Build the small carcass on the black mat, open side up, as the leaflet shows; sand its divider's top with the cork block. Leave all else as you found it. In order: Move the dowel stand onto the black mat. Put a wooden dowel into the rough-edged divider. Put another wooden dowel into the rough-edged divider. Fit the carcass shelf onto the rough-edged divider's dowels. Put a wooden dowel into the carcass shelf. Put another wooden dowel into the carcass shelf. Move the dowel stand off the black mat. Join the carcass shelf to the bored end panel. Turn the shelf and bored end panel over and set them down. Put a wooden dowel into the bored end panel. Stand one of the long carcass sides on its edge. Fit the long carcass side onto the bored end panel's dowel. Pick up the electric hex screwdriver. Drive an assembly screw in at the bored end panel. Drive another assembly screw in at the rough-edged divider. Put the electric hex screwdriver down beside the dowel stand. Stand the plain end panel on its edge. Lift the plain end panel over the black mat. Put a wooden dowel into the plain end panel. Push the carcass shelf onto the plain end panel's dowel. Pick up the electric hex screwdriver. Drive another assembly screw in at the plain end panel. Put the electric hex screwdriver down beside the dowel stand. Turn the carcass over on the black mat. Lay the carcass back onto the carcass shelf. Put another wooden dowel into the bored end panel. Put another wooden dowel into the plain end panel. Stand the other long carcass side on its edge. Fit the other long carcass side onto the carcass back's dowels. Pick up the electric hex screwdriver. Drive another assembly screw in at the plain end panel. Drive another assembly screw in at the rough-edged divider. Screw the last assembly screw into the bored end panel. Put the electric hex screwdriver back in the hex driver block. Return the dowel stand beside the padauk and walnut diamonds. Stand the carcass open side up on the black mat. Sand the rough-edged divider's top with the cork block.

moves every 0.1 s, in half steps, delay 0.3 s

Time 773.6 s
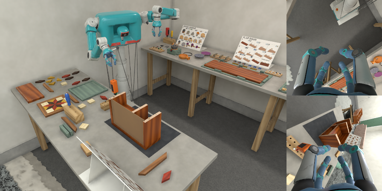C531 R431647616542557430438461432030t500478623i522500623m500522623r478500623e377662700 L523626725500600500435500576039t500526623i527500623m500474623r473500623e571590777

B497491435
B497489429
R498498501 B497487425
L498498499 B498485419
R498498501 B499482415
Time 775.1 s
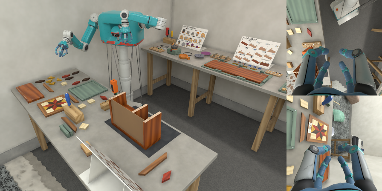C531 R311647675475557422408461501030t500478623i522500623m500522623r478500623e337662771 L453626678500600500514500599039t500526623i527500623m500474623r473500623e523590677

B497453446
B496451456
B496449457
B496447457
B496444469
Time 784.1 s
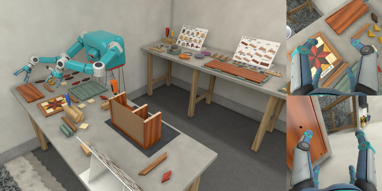C531 R202709686449557436414461534126t500428623i572500623m500572623r428500623e288691762 L303696629439579507435446553105t500560623i560500623m500441624r440500624e407662617

L407538486524434521500
L410536487523436523500
L424532489520444520500
L442524493515458514500
L469510498508476508500
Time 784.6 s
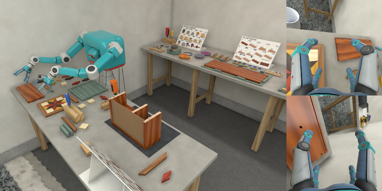C531 R202709686449557436414461534126t500428623i572500623m500572623r428500623e288691762 L277707624429568482432427495106t500560623i560500623m500440624r440500623e388673632

L492500500
L502496501499498502500
L501496502
hold
R498498501
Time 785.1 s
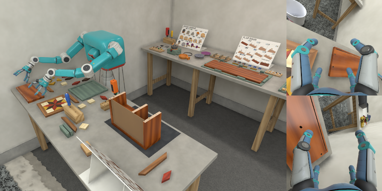C531 R202709686449557436414461534126t500428623i572500623m500572623r428500623e288691762 L269711623429564472440424477106t500560623i560500623m500440624r440500623e380674640

R474504495
R454514492
R465522499
R486526507
R496526507500502500500
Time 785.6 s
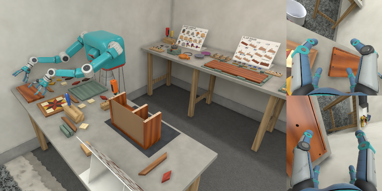C531 R196711685449557436414461534126t500428623i572500623m500572623r428500623e284685759 L269711623429564472440423477106t500560623i560500623m500440624r440500623e380674640

R499526504
R502526501
R504522501
R504512499
R505504497
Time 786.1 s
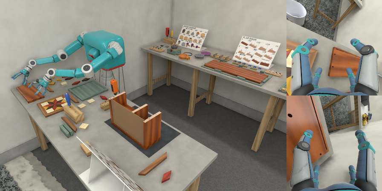C531 R194720686449557436414462535126t500428623i572500623m500572623r428500623e283682758 L269711623429564472440423477106t500560623i560500623m500440624r440500623e380674640

R508498494
R513498491
R518496486
R522496481
R524496477
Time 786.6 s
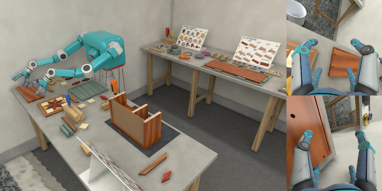C531 R195722684449557436414462535126t500428623i572500623m500572623r428500623e284682758 L269711623429564472440423477106t500560623i560500623m500440624r440500624e380674640

R525498474501500498500
R523498477r503500501
R522496481r504500502
R516496488r505500502
R510498492r505500502
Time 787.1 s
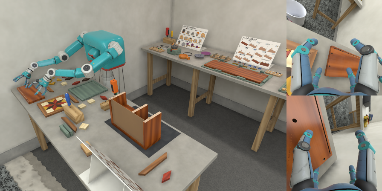C531 R200722679449558437414461534126t500428623i572500623m500572623r425500622e287684755 L269711623429564472440423477106t500560623i560500623m500440624r440500624e380674640

Rr505500502
Rr505500502
R499492502r505500502
R497484505t500505500i496500500m500496500r503500501
R497468505t500512500i488500500m500488500r501500500
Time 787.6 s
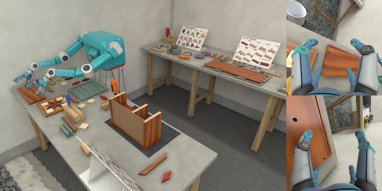C531 R202722677449558437414461534126t500428623i572500623m500572623r427500623e288685755 L269711623429564472440423477106t500560623i560500623m500440624r440500624e380674640

R500458506498500499500t500512500r499500500
R504464516496504491500t500510500i489500500m500490500
R508478527492510481500t500506500i490500500m500490500
R510486534490514477500t500505500i496500500m500496500
R511492538488516474500t500504500i496500500m500496500r499500500
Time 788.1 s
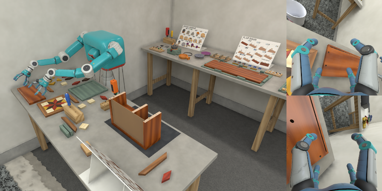C531 R202715679450559436413465536106t500441623i560500623m500560624r429500624e288686756 L269711623429564472440423477106t500560623i560500623m500440624r440500623e380674640

R511494538489516472500t500502500i500500499m500500499r501500500
R511494536489514472500t500501501i488500500m500488500r513500503
R508492531490512477500t500497500i498500500m500498500r503500500
R506496524492510483500t500500499r508500499
R505496514496506491500r506500498
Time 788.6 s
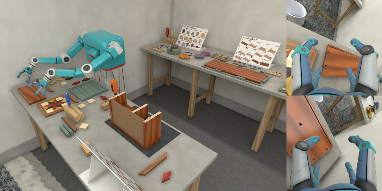C531 R205713689456563436414491550093t500446624i552500623m500552623r431500624e289692760 L269711623429564472440423477106t500560623i560500623m500440624r440500624e380674640

Rt500502500r508500499
Rt500503500r509500499
Rt500508500i487500499m500487499r511500501
R499498502t500501500i501500500m500500499r501500500 L501500502
R499508504t500502500i496500500m500496500r506500500 L498512506
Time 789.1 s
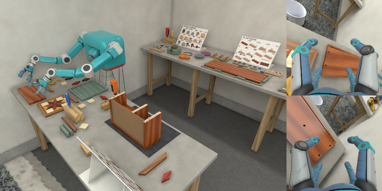C531 R206713692459565436416500554091t500447623i551500623m500552623r443500624e290693761 L269711623429564472440423477106t500560623i560500623m500440624r440500623e380674640

R496520507t500497500i506500500m500506500r500500499 L497526512
R495532511498502501500 L494540517
R495538511 L493548519
R501536504500502500500 L496544515
R504528499 L498536508
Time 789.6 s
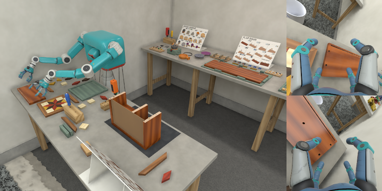C531 R204718693458564436416500555087t500449623i550500623m500550623r449500623e290694762 L268717625429564472440423477106t500560623i560500623m500440624r440500624e379676643

R505518495 L497524505
R505508495 L496512507
R508502494 L493502511
R513500491 L491498512
R513496491 L491496512
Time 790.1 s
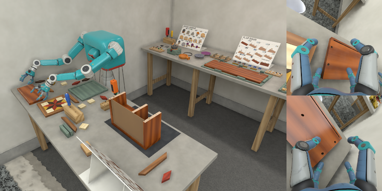C531 R205725693457564436417500556089t500448623i551500623m500551623r448500623e291695762 L267726628429564472440424477106t500560623i560500623m500440624r440500624e376678649

R511496490 L490496514
R513496489 L490496516m500501500
R514498487 L489496518m500502500
R514500487r503500500 Lm500503500
hold
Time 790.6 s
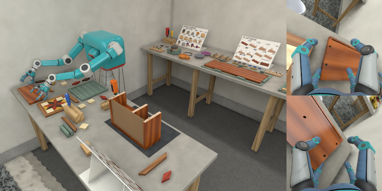C531 R206725691456564437417498556089t500448623i551500623m500551623r446500623e292696761 L265726629430565471439424478108t500560623i560500623m500438623r440500624e373677651

Rr504500501 L493496519505500505500m500504501
Rr505500501 Lm500505501
hold
Lm500505502
Rr506500501 L494496517
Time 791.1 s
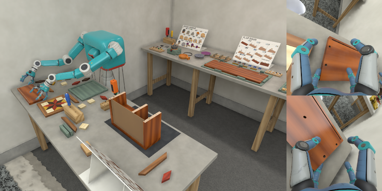C531 R206725691456564437417497555089t500448623i551500623m500551623r446500623e293696761 L265727629430565471438424479108t500560623i560500623m500438622r440500623e373676652

R511498490 L494496515m500506502
R511496490r507500501 L494494515
R509492490 L495490513
R509486490 L495482513m500507502
R511478490495498497500r508500500 L495474513
R510468492495496497500r509500500 L496466514
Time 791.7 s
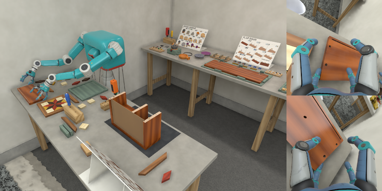C531 R206725691457565437417497555089t500448623i551500623m500551623r446500623e292696761 L265726629430565471438424479108t500560623i560500623m500438623r440500624e373677651

R512462493495496497500r510500500 L498460516m500510501
R516456496495494497500 L502454517
R519450497497492497500r510500500 L505448520m500511501
R524446502497492497500r511500500 L511444521m500512501
R530444506 L516444525
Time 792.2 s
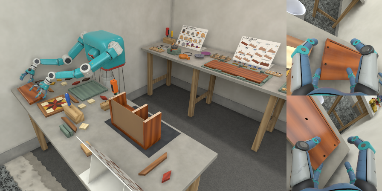C531 R207718691459564435414498552089t500448623i551500623m500551623r446500623e292696762 L266719629430565471438424479109t500560623i560500623m500437623r440500623e376676647

R535448509 L522446528m500512501
R539452510r511500500 L527448532
R544456514 L530454535
R547462516 L534460538m500512501
R547466516r510500499 L534464538
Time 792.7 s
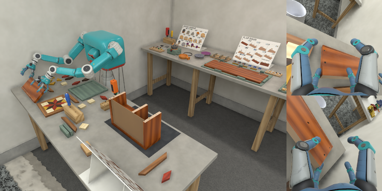C531 R213706695461564434413498548089t500448623i551500623m500551623r448500623e293698764 L272707633430565471439424479107t500560623i560500623m500439623r440500624e382675639

R541472511497498495500 L527470532505500503500
R513480489505498489500 L500480508514500495500
R482488464513500483500r511500500 L469486486520500489500
R470494455514500479500 L457492476520500487500m500512502
R474500458514500479500 L458498479520500487500
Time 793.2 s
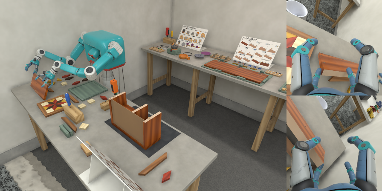C531 R221699699464567435412498548089t500448623i551500623m500551623r448500623e295700765 L279701637431568473437426477106t500560623i560500623m500440623r440500624e386675635

R484504467510500484500r508500500 L466502487517500490500m500509502
R492506473507500487500r506500500 L477504494514500495500
R500508484r503500501 L487504501509498498500m500506501
R501502498r498500501 L499502498m500495499
R507500498r496500501 L499498504m500491499
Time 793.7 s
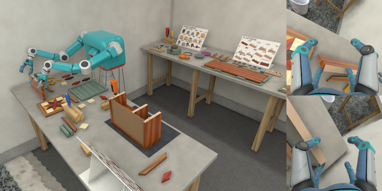C531 R214701691475579445412504547090t500448623i551500623m500551623r457500623e285684757 L270702631441579485427439468098t500560623i560500623m500448624r440500623e375665642

R507498496r495500500 L497498505
Rr494500500 Lm500495499
Rr494500500
Rr494500500
Rr495500500
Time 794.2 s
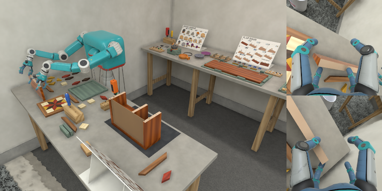C531 R214701690475580445412505547090t500448623i551500623m500551623r453500623e285683756 L269703631441579485428440466104t500560623i560500623m500442624r440500623e373664644

Rr496500500
Rr497500500 L504494501
R498496506r500500499 L507488504
R497496512r501500500 L510478509
R498490516 L516448517
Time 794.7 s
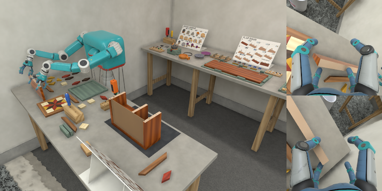C531 R214701690475580445412506548089t500448623i551500623m500551623r447500623e285683756 L269702631441579485428440466105t500560623i560500623m500441623r440500624e373664643

R500480515t500505500i496500500m500496500r504500500 L529422522500502500500t500495500i496500500m500504500r503500500
R503468511497500503500t500510500i495500500m500495500r511500500 L568428518498510493500t500487500i488500500m500512500r511500500
R506460508494500509500t500511500i491500500m500491500r512500500 L604452513498518483500i488500500m500512500
R512452503491500512500t500508500i488500500m500488500r512500500 L624472509497522479500i488500500m500512500r511500500
R519444499488500513500t500511500i488500500m500488500r512500500 L626482508496528474500t500496500i488500500m500512500r511500500
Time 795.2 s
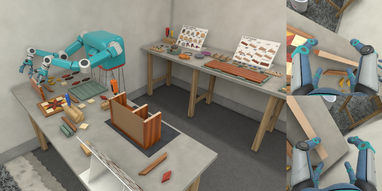C531 R214698693474579444412505548083t500452623i549500623m500549623r451500623e285684758 L278689635442580486426441469096t500555623i556500623m500445623r444500624e379662635

R525444490488500513500t500511500i488500500m500488500r512500500 L627486506494542467500t500497500i488500500m500512500r511500500
R532448481488500513500t500503499i495500499m500495499r505500499 L625486506492554461500t500496500i488500500m500512500r512500500e553480462
R530458481491500512500t500512497i482500495m500482495r518500495 L623484505490558458500t500494500i488500500m500512500r512500500e545478470
R522468485492500508500t500502500i497500500m500497500r501500500 L620484506490558458500t500489500i488500500m500512500r512500500e548450467
R512482493t500510497i486500496m500487496r514500496 L622484507491554463500t500488500i488500500m500512500r513500500e564420461
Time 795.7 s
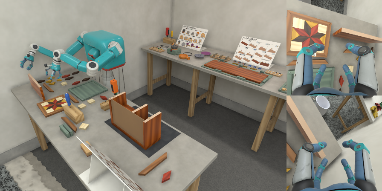C531 R219684691465569437412499547053t500467623i534500623m500534623r468500623e288688757 L312684637462593497407462500068t500545623i538500623m500463623r460500624e397660621

R506492500t500498501i504500502m500504502r495500502 L627482506494546469500t500488500i495500500m500505500r511500500e577426464
L628484507496538476500t500487500i494500500m500506500r506500500e588436471
R502496501t500496502 L627484506499530481500t500495499i493500498m500507498r507500498e592450479
L608486505500524485500t500484493i474500488m500525488r524500488
L581488505499518489500t500497499i496500499m500504499r505500499
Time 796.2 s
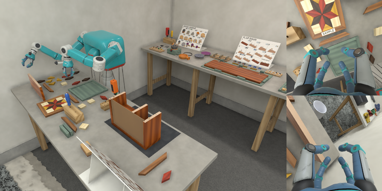C531 R222680688463565434412498547041t500472622i527500622m500527622r474500622e290689756 L346680638491600500411492545039t500528624i525500623m500475623r476500624e417644612

L545494503500510492500t500487495i487500493m500513493r515500492
L514496502501504496500t500504503i512500505m500488505r488500505
hold
Lm500488505
L502496501
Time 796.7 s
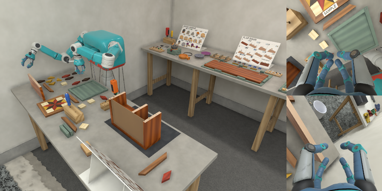C531 R222680688463565434412498547046t500470623i530500623m500530623r470500623e290689756 L365678639500600500418500557012t500515620i510500618m500490618r491500618e430639610

R501488502 L502488501
R501474502499500502500e503480497 L500474500e500484500
R501458502e505462497 L499458502e498472501
R502446501e503452497 L501448502e498462501
R502446501e499452496 L503446503e498462501
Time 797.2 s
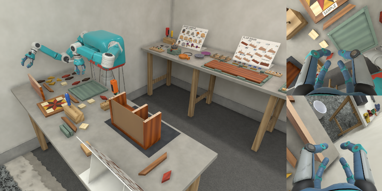C531 R222678688463565434412497547046t500470623i530500623m500530623r470500623e290687756 L364676639500600500418500557030t500522623i521500623m500478623r478500623e430638610

R502450501e501456496 L502452501e499464502
R501460502e502460499 L502460501e500466500
R502460501e502460499 L502460501e500464500
R502458501e502460499 L501458502e500464500
R501456502e502458499 L501456502e498464499
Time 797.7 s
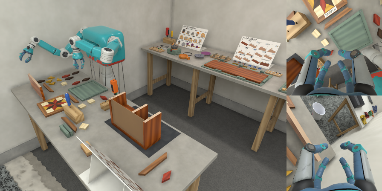C531 R222664688462565434412497547046t500470623i530500623m500530623r470500623e290674755 L365663639500600500418500557030t500522623i521500623m500478623r478500623e429627610

R501458502e502458499 L502458501e500464500
R501468502e506464500 L500468500e502468501
R501482502e504480499 L501482502e500484500
L501494502
hold
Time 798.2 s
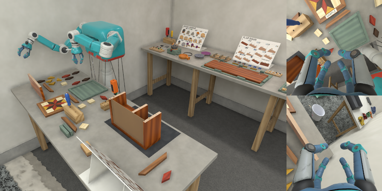C531 R222654688462565434412497547046t500470623i530500623m500530623r470500623e291663755 L364652639500600500418500557030t500522623i521500623m500478623r478500623e429617610

hold
R502494501
hold
B500500506
B500500519
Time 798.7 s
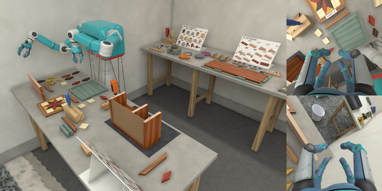C531 R222654688462565434412497547046t500470623i530500623m500530623r470500623e292663755 L364652639500600500418500557030t500522623i521500623m500478623r478500623e429617610

R502496501 B500500536
R504496499 L506496502 B500501550
R505496497 B500503558
L502498499 B500505565
B500507566
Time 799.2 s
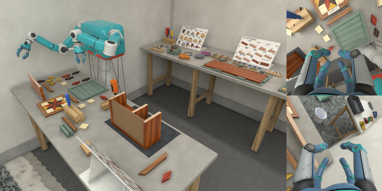C531 R228654673469565431408497539046t500470623i530500623m500530623r470500623e290662745 L374652637500600500413500549030t500522623i521500623m500478623r478500623e441617615

B501509560
B501512550
L498498499 B500514536
B500516522
R498496506
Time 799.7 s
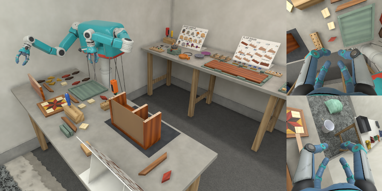C531 R247654637485565426401497517046t500470623i530500623m500530623r470500623e292662722 L398652636500600500404500528030t500522623i521500623m500478623r478500623e468617630

R500494508 L501496504
R501496504
hold
hold
hold
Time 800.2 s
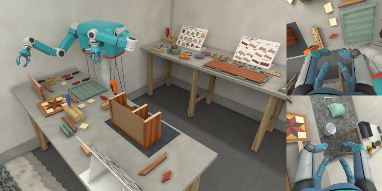C531 R251654634488565425401497513046t500470623i530500623m500530623r470500623e292663720 L402652637500600500403500525030t500522623i521500623m500478623r478500623e472617634

hold
hold
hold
hold
R499516518508516494500 B500500500
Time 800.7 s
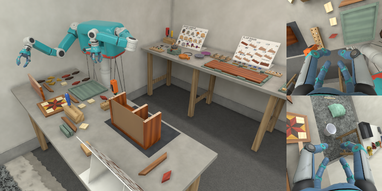C531 R251654633488565425401497513046t500470623i530500623m500530623r470500623e292663719 L402652637500600500403500524030t500522623i521500623m500478623r478500623e472617634

R494540538516534488500
R497556553521548483500
R486572561526558480500 L498498499
R484580562529562477500
R487578565529564475500
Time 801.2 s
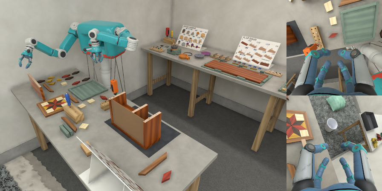C531 R251662640479574436406503535046t500470623i530500623m500530623r470500623e296666721 L403652639500600500403500524030t500522623i521500623m500478623r478500623e473617635

R496572557526562472500
R501564544523560469500
R504550526519560468500
R504538516519562468500
R505532512519562468500
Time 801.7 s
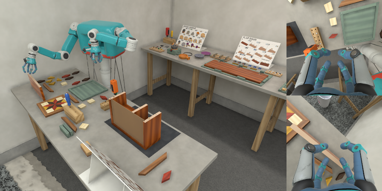C531 R247684656474592472444509582046t500470623i530500623m500530623r470500623e301669721 L402652638500600500403500524030t500522623i521500623m500478623r478500623e472617634

R505530512516560469500 L503496503
R505524512513552474500
R504518509509538480500
R501510504505522489500 L501498502
R501500502
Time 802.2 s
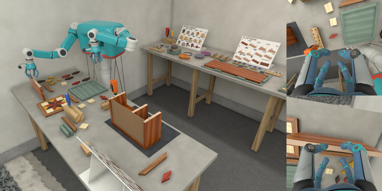C531 R249694660495600497499503600046t500470623i530500623m500530623r470500623e298659714 L402652637500600500403500524030t500522623i521500623m500478623r478500623e472617634

R501496502500500500500
hold
hold
hold
hold
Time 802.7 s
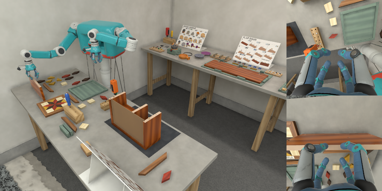C531 R249696660500600500508500600046t500470623i530500623m500530623r470500623e297657713 L402652637500600500403500524030t500522623i521500623m500478623r478500623e472617634

R502512499t500502499i497500499m500497499r503500499
R503530495t500507498i490500497m500490497r510500497
R503550495498498499500t500502499i496500499m500496499r504500499
R501568498t500506498i490500497m500491497r510500497
R499574502t500497502i505500502m500505502r495500502
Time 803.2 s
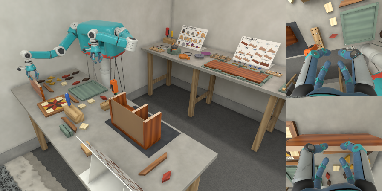C531 R249700659500600500508500600040t500473622i527500622m500527622r473500622e297657713 L402652637500600500403500524030t500522623i521500623m500478623r478500623e472617634

R499568502
R501550502i508500503
R501528502i504500501
R501510502t500499500i501500500
hold
